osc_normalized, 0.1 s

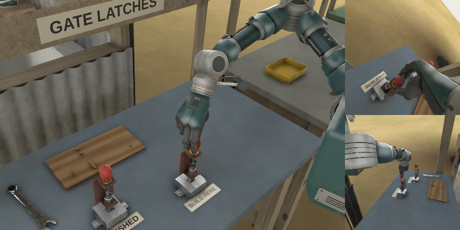R 418 31 188, 0 0 -100, -12 99 0, 24, tips 15 28 124, 24 69 125, 6 66 125, -10 42 57, -22 41 51. Base. Camera 102 683 837, 41 -68 -61, -84 -55 5

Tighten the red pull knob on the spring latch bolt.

[0.001, 0.003, -0.001, -0.001, 0.005, -0.189, 0.80, 0.000, 0.000, 0.000, 0.000, 0.000, 0.000, 0.000, 0.000, 0.000, 0.000, 0.000, 0.000, 0.000, 0.000, 0.000, 0.000, 0.000, 0.000]
